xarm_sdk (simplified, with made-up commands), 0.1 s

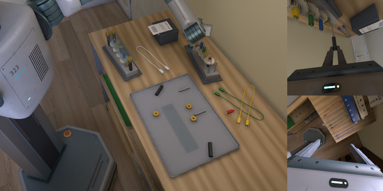R 332 -501 1228, 0 0 -100, 0 -100 0, 128. L 615 626 948, 1 86 -50, -100 1 0, 16. Base. Camera 643 -458 1789, -17 57 -80, 97 26 -2
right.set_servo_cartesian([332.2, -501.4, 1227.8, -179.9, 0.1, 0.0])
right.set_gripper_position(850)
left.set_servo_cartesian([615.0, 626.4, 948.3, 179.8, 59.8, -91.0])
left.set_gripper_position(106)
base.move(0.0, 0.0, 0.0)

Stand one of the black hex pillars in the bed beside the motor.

right.set_servo_cartesian([332.2, -501.4, 1227.7, -179.9, 0.1, 0.0])
left.set_servo_cartesian([614.9, 626.0, 931.5, 179.8, 59.8, -91.0])
left.set_gripper_position(0)
base.move(-0.1, 0.0, 0.0)
